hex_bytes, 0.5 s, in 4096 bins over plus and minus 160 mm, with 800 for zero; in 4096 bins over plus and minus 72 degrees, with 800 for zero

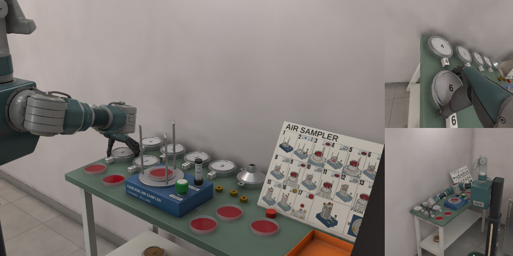R -306 755 1699, 1 100 1, 97 -1 26, 96, tips 15 -4 125, 21 115 118, 4 114 120, -13 110 120, -28 107 100. Base. Camera 772, 0 35 94, 100 1 0

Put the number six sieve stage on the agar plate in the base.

64D88C3B28008017DB13C8008008008008008008008008007FC7EC80B800800800800800800
